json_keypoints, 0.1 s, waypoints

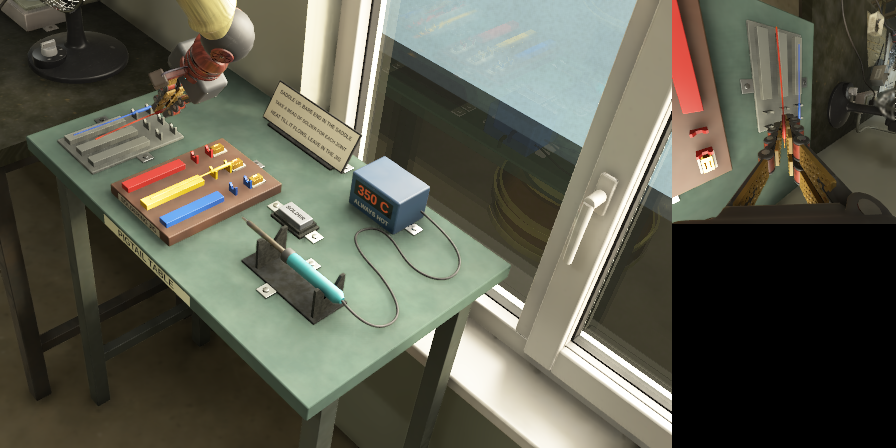R 571 420 77, -20 58 -79, -27 74 62, 5. Base. Camera 286 -793 882, 36 67 -65, 91 -39 10
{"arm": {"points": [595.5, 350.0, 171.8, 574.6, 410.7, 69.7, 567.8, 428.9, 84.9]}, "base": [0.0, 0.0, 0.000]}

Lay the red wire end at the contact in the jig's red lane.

{"arm": {"points": [630.6, 252.7, 162.9, 609.2, 314.5, 61.8, 603.8, 329.4, 74.1]}, "base": [0.8, 0.4, 0.000]}
